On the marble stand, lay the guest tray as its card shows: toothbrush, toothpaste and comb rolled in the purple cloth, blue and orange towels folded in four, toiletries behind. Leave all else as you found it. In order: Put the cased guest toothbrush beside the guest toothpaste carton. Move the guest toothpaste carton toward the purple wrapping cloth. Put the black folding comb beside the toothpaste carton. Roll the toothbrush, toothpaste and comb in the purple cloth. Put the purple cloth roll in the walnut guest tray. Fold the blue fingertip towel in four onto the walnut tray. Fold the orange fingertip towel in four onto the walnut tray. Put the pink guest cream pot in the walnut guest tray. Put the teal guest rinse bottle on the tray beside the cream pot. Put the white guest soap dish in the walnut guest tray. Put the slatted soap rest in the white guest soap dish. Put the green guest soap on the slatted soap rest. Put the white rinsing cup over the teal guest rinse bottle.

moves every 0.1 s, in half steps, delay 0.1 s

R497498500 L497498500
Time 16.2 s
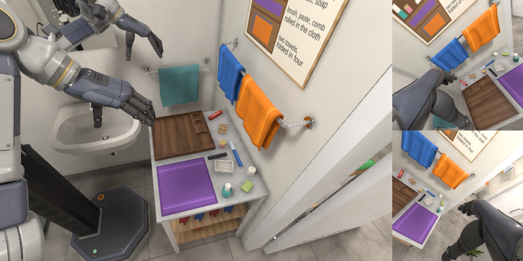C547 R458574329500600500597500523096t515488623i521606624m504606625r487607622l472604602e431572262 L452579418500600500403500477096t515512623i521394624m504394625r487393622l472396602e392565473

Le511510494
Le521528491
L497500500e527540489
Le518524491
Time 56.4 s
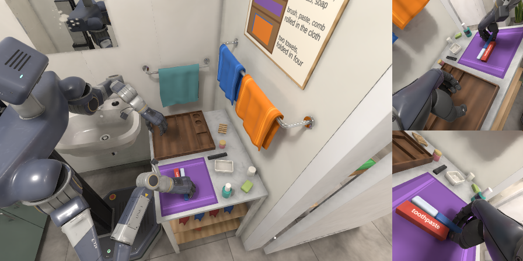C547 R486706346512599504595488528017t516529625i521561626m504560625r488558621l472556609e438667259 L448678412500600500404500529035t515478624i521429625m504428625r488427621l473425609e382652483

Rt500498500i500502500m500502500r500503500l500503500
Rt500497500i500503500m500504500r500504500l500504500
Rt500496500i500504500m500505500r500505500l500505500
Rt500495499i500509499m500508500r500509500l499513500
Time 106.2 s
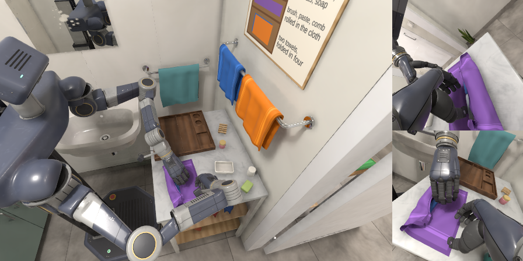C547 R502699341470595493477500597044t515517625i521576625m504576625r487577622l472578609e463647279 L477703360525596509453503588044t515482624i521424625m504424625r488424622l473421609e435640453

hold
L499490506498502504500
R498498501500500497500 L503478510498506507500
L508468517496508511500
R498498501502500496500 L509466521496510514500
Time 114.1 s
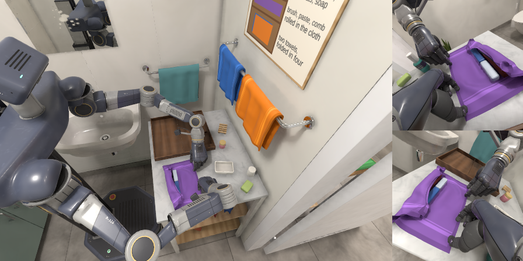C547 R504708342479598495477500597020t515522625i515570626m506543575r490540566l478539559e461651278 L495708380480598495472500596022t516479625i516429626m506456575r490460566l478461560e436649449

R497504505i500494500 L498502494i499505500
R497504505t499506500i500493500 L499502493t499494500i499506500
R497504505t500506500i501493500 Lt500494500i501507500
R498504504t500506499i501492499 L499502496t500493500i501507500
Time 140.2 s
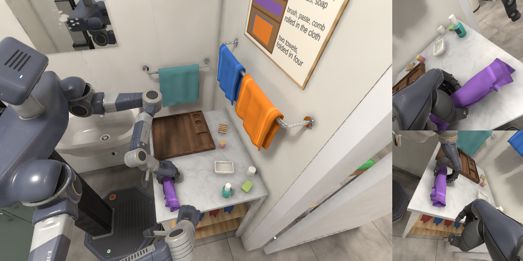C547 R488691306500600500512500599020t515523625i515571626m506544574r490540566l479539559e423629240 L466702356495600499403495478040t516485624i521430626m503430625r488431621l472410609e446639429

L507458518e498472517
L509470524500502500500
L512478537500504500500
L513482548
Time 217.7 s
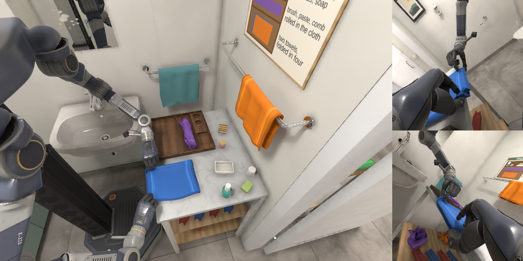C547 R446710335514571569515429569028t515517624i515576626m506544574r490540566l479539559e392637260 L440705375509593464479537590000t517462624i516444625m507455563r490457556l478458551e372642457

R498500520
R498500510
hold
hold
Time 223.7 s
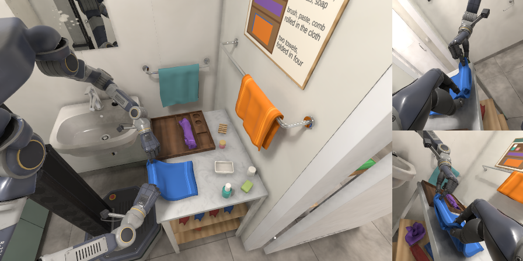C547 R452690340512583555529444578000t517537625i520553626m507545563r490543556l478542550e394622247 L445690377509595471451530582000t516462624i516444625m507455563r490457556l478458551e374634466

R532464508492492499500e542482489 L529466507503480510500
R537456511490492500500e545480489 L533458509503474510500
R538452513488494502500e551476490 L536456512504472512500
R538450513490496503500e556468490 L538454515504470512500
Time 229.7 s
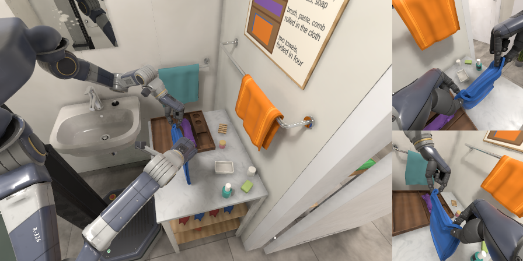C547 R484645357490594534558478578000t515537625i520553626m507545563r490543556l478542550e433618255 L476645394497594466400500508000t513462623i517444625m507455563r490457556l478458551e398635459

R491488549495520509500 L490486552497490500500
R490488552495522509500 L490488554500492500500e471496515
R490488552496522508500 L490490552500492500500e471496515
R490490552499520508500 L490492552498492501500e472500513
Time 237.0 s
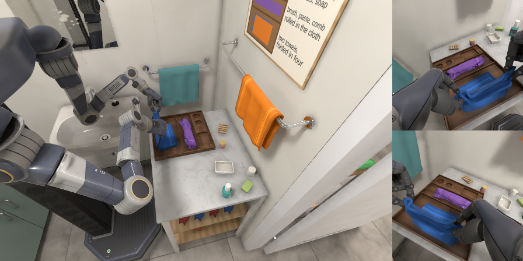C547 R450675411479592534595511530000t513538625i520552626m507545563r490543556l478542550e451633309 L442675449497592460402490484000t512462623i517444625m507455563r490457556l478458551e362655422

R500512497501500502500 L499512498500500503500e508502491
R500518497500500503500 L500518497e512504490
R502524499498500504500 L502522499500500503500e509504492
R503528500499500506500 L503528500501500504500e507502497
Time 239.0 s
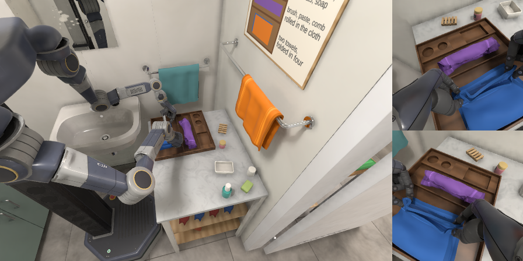C547 R464701415456585527589537527000t513537625i520552626m507545563r490543556l478542550e452632316 L456701452472586457408463485000t512462623i517445625m507455563r490457556l478458551e373650443

R499500498
hold
hold
L499498498500500500500
hold
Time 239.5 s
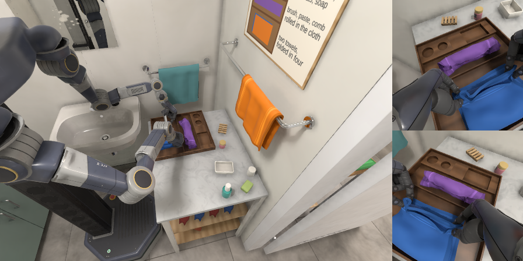C547 R464701415455585528588538528000t513537625i520552626m507545563r490543556l478542550e452632316 L456701452472586456408463485000t512462623i517445625m507455563r490457556l478458551e374650443

hold
R499500498
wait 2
R497500497t503514495
Rt503508497i498493497m500500502r500499502l500499501 Lt503496499i500504499m500500502r500501502l501501501
Rt502495499i496508500m500498507r500499504l500499503 Lt503507500i499493500m500500504r500501504l501503503
Rt502486500i496518500m500499507r500496507l501497506 Lt503514501i499485501m500502508r500503507l500501505
Rt503485500i497520499m500500506r500498508l501498507 Lt502515501i498484501m500501509r500502508l500501504
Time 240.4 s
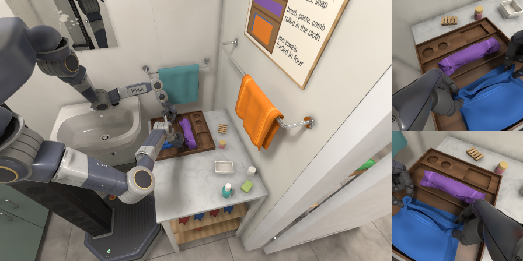C547 R464701415455585528588538528003t514533624i516558626m507543569r490541560l478540554e452632316 L456701452472586456408463485006t515468624i516439625m507456567r490459560l479460554e374650443

Rm500500505 Li499489500
Rt500495500i499506500 Lt500504500m500500502r500500502l500500502
Rt500499500i500501500m500500502l500500501 Li500499500m500500502r500500501l500500502
Ri500499500m500500501r500500501l500500501
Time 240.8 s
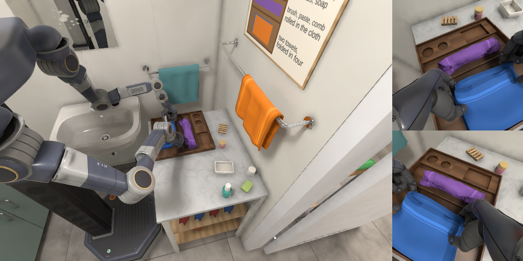C547 R464701415455585528588538528021t515522625i515573625m507543573r490540566l478539559e452632316 L456701452472586456408463485021t515478624i515428625m507457574r490460565l478460558e374650443

Li500501500l500500501
Ri500499500 Ll501500501
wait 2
R506492498 L503490500l500501501
R513482497 L509482505
R517472496 L515472509
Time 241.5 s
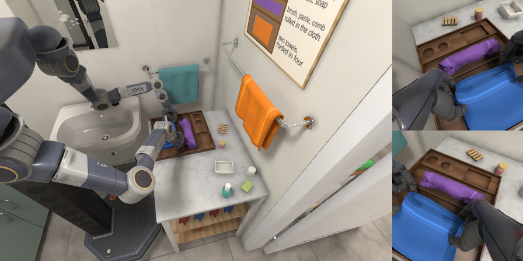C547 R465700415455585528588538528021t515522625i515572625m507543574r490540566l478539559e453631316 L457699453472586457408463485020t515478624i515429625m507457575r490460566l479461559e375649445

R518464493 L516466507
R515456490499498498500 L514458504
R507452487499498496500e516482485 L511452501500500497500
R503450485502496493500e515482480 L508448501501500492500
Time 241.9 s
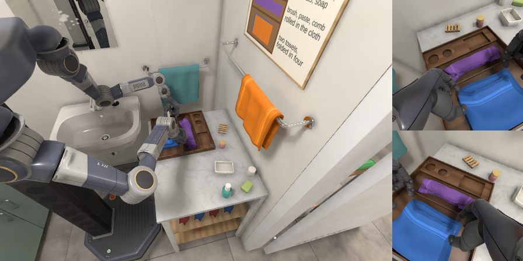C547 R469691413456586527589536528021t515522625i515572625m507543574r490540566l478539559e455628313 L461691454473586457408463485020t515478624i515429625m507457575r490460566l479461559e377647449

R503448482502494490500 L506446498501500489500
R504446479500492487500 L505446496501500489500
R504446479500492484500 L505446496501500486500
R502450480503490485500 L502450496503500485500e491500502
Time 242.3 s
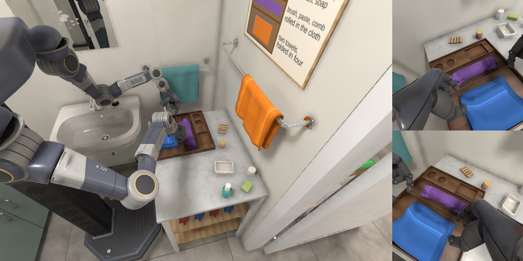C547 R470679409463589526590528533021t515522625i515572625m507543574r490540566l478539559e458625308 L462679454481589458405473485020t515478624i515429625m507457575r490460566l479461559e376647449

R501456482501490486500 L501454494503500485500
R500464484500492487500e510484484 L499462493501500486500
R500472490502494490500e508486488 L498474494500500490500
R499484493502498496500 L497486497
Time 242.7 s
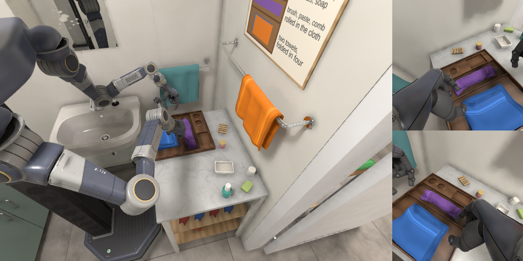C547 R471672406471592525590518539021t515522625i515572625m507543574r490540566l478539559e459622303 L463672453490591459403482484020t515478624i515429625m507457575r490460566l479461559e374648448

hold
hold
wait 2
L499498498502500499500
R497498500
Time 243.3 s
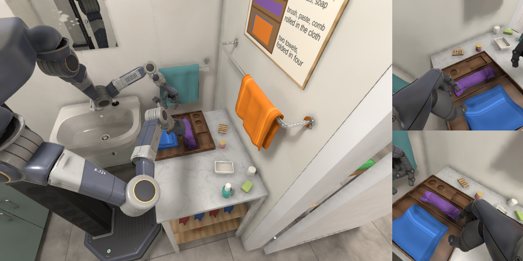C547 R471671406471592525590518539021t515522625i515572625m507543574r490540566l478539559e460622303 L463671453490591459403483484020t515478624i515429625m507457575r490460566l479461559e374648448

hold
hold
hold
R503496482500498497500t500492500i500508500 L501484494500500497500t500509500i500491500
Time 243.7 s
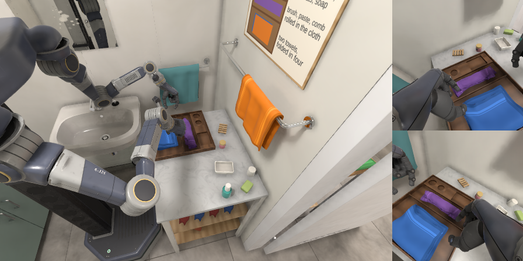C547 R471671406471592525590518539021t515522625i515572625m507543574r490540566l478539559e460622303 L463671454491591459403483484020t515478624i515429625m507457575r490460566l479461559e374648447

R507494464499496496500t500484500i500516500 L504464489502498496500
R509492444499492496500t500484500i500516500 L507444484502498493500
R512490429499490496500e491490435 L509430480502498490500
R514488419499490496500e488484425 L513420474501496489500
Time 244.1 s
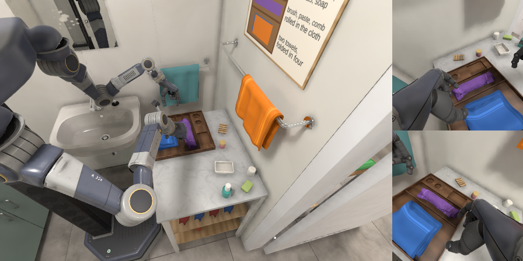C547 R473670395473593523589516543045t515506625i515588625m507543574r490540566l478539559e458621293 L465660451496592461402488483033t515486624i515420625m507457575r490460566l479461559e375647449

R516488415498488494500e481484423 L517414471501496489500
R516488415498486494500e477482424 L520412468503496487500
R514490419498486494500e474478426 L520414468503496487500
R514490422498488494500 L522418467500496487500
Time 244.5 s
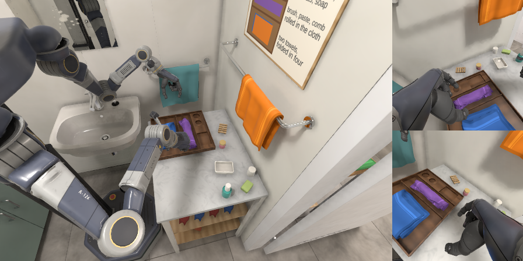C547 R477667377475595519585512551047t515504625i515589625m507543574r490540566l478539559e453618275 L470642445506592462402497479034t515487624i515420625m507457575r490460566l479461559e381643455

R514490425498488494500 L524422466500498487500
R510494430499486496500 L525426464501498489500e541466531
R511494434499486496500 L527428463501498489500
R511496440499486496500 L529432459501500489500
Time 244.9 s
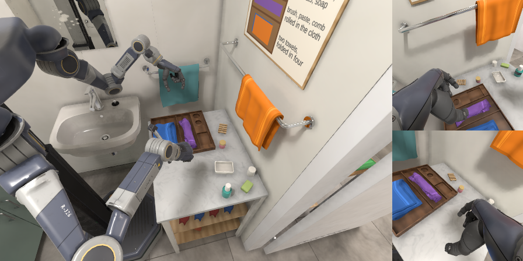C547 R480666362477596516580509559047t515504625i515589625m507543574r490540566l478539559e446613263 L476625437514592463403506478034t515487624i515420625m507457575r490460566l479461559e389636462

R509498444499486496500e474478462 L531434459502500490500
R507500445501486494500e473476463 L533434458501500492500
R507498445501486494500 L535432454500500490500
R506498447501484494500 L537430450501500489500
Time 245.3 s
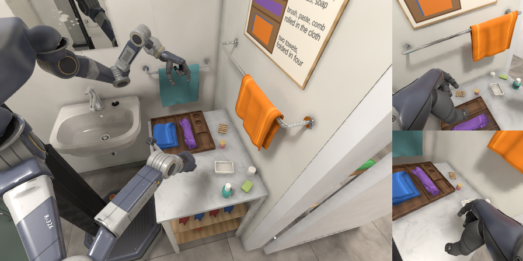C547 R483666349480597514573506568047t515504625i515589625m507543574r490540566l478539559e439609254 L484611428520591464403513478034t515487624i515420625m507457575r490460566l479461559e402626465

R504500448501484494500 L540432447502500490500
R504500451501484494500 L543434445501500492500
R505498452499484496500 L546434442501500492500e567444487
R505498455499484496500 L548436441501500492500e565442481
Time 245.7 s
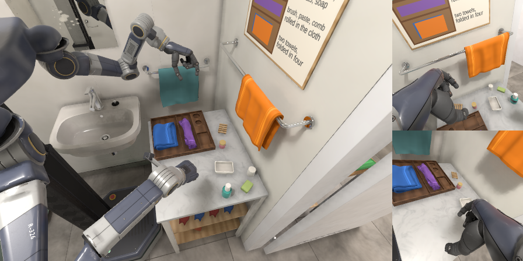C547 R484666338482598512565503576047t515504625i515589625m507543574r490540566l478539559e432607249 L494596416526590465404519478034t515487624i515420625m507457575r490460566l479461559e417614463

R504498458501484494500 L546442440501500492500e560444475
R504498461501484494500 L548446438501500492500e555450469
R501500463499484496500 L551452439501500492500e553454460
R502500468500484497500 L552460440501500492500e547460457
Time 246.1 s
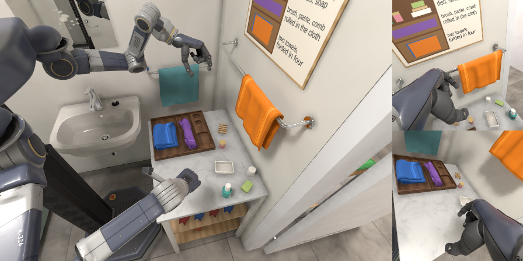C547 R486666329484598510555500583047t515504625i515589625m507543574r490540566l478539559e427607246 L506584402531589466405525479034t515487624i515420625m507457575r490460566l479461559e430602456

R502498470500486497500 L553466442501500492500e542462456
R501498476499486498500 L553476442501500492500e536468455
R501498479499486498500 L553484442501500492500
R502498483500486500500 L554492443499498493500
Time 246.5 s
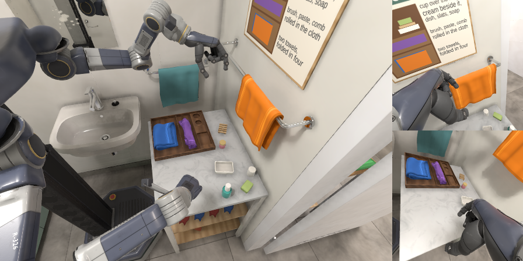C547 R487666323485599508546500589047t515504625i515589625m507543574r490540566l478539559e426608246 L519579389535588467407530479034t515487624i515420625m507457575r490460566l479461559e439595446

R501498486500488500500 L557498444499498493500
R501500486500488500500 L560500444501500494500
R501500489500488500500 L561500445502500493500
R500498490500490500500e510494502 L564502446
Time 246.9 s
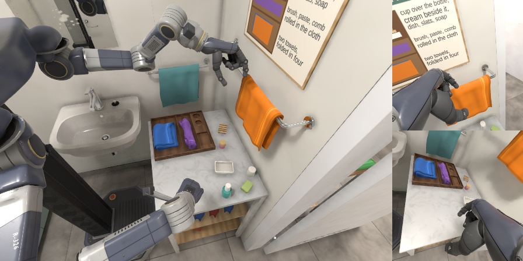C547 R488666320484598507537499593047t515504625i515589625m507543574r490540566l478539559e426608246 L533578376538586468408533479034t515487624i515420625m507457575r490460566l479461559e444590434

R501498492500490500500 L566502444501500494500
R499498493500490500500 L562502450501500494500
R497498497500492500500 L556504458501500494500
R497498500499494498500 L543502468
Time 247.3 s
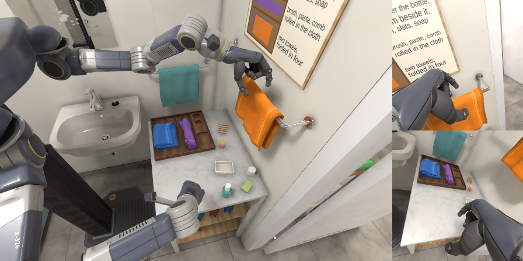C547 R488666318483598506531499595047t515504625i515589625m507543574r490540566l478539559e427608247 L547579364541586468409536480034t515487624i515420625m507457575r490460566l479461559e448584419

R498498501499496498500 L528502477
L512500490499498496500
hold
hold
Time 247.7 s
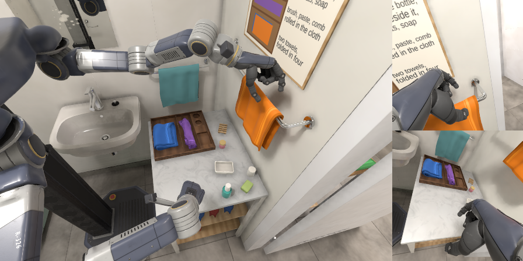C547 R488666318484599505529499596047t515504625i515589625m507543574r490540566l478539559e428607247 L552579361542585468410537479034t515487624i515420625m507457575r490460566l479461559e448582414

L497500505500500500500
L497500503
hold
hold
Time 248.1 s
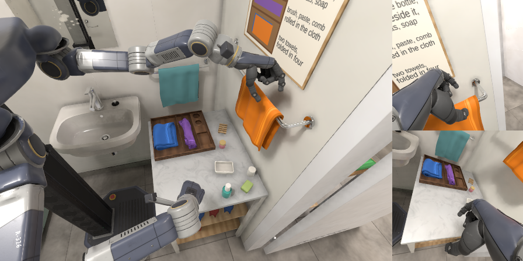C547 R488666318484599505529500596047t515504625i515589625m507543574r490540566l478539559e428607247 L552580361542585468410537479034t515487624i515420625m507457575r490460566l479461559e448582414

hold
L495498504
R495498504 L493498508
hold
hold
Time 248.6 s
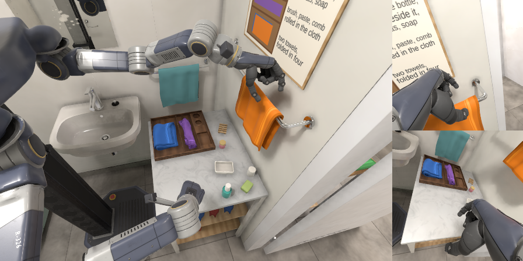C547 R488666318484599505529500596047t515504625i515589625m507543574r490540566l478539559e428607247 L551579362542585468410537479034t515487624i515420625m507457575r490460566l479461559e448582414

hold
L499504498
L502510499499500498500
L505516496499500496500
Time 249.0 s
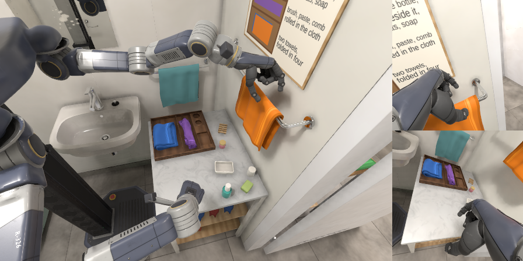C547 R488666318484599505529500596047t515504625i515589625m507543574r490540566l478539559e428607247 L552581361543585468410537479034t515487624i515420625m507457575r490460566l479461559e448583414

L506520495e499506498
L508526494499502496500
L509526492499502493500
L511530491499500493500
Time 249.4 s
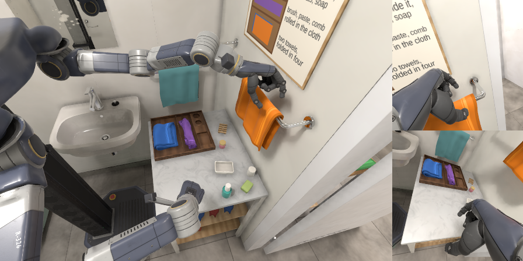C547 R488666318484599505529500596047t515504625i515589625m507543574r490540566l478539559e428608247 L555586359545583467411541480034t515487624i515420625m507457575r490460566l479461559e448585414

L511530491498500494500
L509528492499502496500
L505524493501502494500
L505516496
